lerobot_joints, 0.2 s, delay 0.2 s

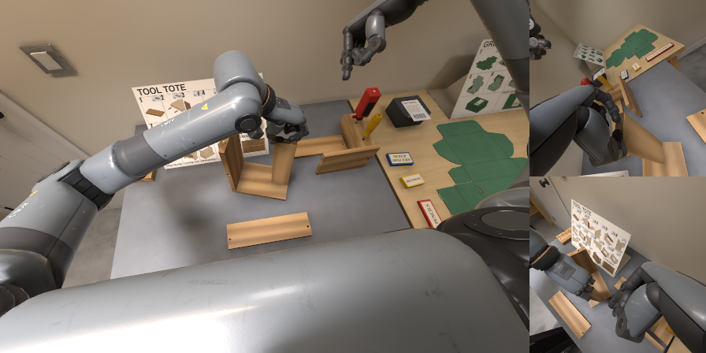R joints 36 73 -8 114 108 -101 40, 464 -247 425, -57 27 -78, 81 33 -48, 0, tips 23 43 81, 23 47 124, 6 44 75, -13 40 67. L joints 50 29 -55 120 59 -73 6, 429 -117 273, 1 -1 -100, -18 98 -1, 3, tips 17 -32 107, 25 -58 105, 6 -44 74, -13 -40 66. Torso joints 843. Base. Head -9 62. Camera 111 -10 698, 46 -7 -89, -16 -99 0
{"right_j1.pos": 36.0, "right_j2.pos": 72.9, "right_j3.pos": -7.7, "right_j4.pos": 113.7, "right_j5.pos": 107.6, "right_j6.pos": -100.6, "right_j7.pos": 40.4, "right_grip.pos": 0, "right_thumb_x.pos": 23.3, "right_thumb_y.pos": 43.4, "right_thumb_z.pos": 80.7, "right_index_x.pos": 23.5, "right_index_y.pos": 47.0, "right_index_z.pos": 123.7, "right_middle_x.pos": 5.6, "right_middle_y.pos": 43.7, "right_middle_z.pos": 74.7, "right_ring_x.pos": -13.1, "right_ring_y.pos": 40.2, "right_ring_z.pos": 66.6, "left_j1.pos": 49.7, "left_j2.pos": 29.0, "left_j3.pos": -54.6, "left_j4.pos": 119.6, "left_j5.pos": 58.7, "left_j6.pos": -72.6, "left_j7.pos": 5.8, "left_grip.pos": 3, "left_thumb_x.pos": 17.3, "left_thumb_y.pos": -31.5, "left_thumb_z.pos": 107.1, "left_index_x.pos": 25.0, "left_index_y.pos": -58.1, "left_index_z.pos": 105.5, "left_middle_x.pos": 5.6, "left_middle_y.pos": -44.2, "left_middle_z.pos": 74.5, "left_ring_x.pos": -13.1, "left_ring_y.pos": -40.0, "left_ring_z.pos": 66.3, "t1.pos": 843.0, "forward.pos": 0.0, "left.pos": 0.0, "turn_left.pos": 0.0, "pan.pos": -9.1, "tilt.pos": 62.4}

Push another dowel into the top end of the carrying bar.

{"right_j1.pos": 36.8, "right_j2.pos": 72.4, "right_j3.pos": -8.4, "right_j4.pos": 112.8, "right_j5.pos": 107.3, "right_j6.pos": -100.9, "right_j7.pos": 40.1, "right_grip.pos": 0, "right_thumb_x.pos": 24.3, "right_thumb_y.pos": 43.6, "right_thumb_z.pos": 80.0, "right_index_x.pos": 23.5, "right_index_y.pos": 47.9, "right_index_z.pos": 123.7, "right_middle_x.pos": 5.6, "right_middle_y.pos": 43.7, "right_middle_z.pos": 74.6, "right_ring_x.pos": -12.9, "right_ring_y.pos": 40.2, "right_ring_z.pos": 66.5, "left_j1.pos": 48.4, "left_j2.pos": 28.8, "left_j3.pos": -56.6, "left_j4.pos": 117.8, "left_j5.pos": 57.3, "left_j6.pos": -71.1, "left_j7.pos": 4.6, "left_grip.pos": 7, "left_thumb_x.pos": 17.4, "left_thumb_y.pos": -31.5, "left_thumb_z.pos": 107.1, "left_index_x.pos": 26.0, "left_index_y.pos": -65.8, "left_index_z.pos": 112.6, "left_middle_x.pos": 5.6, "left_middle_y.pos": -44.3, "left_middle_z.pos": 74.6, "left_ring_x.pos": -13.3, "left_ring_y.pos": -40.0, "left_ring_z.pos": 66.4, "t1.pos": 842.0, "forward.pos": 0.1, "left.pos": 0.0, "turn_left.pos": 0.0, "pan.pos": -9.1, "tilt.pos": 62.4}
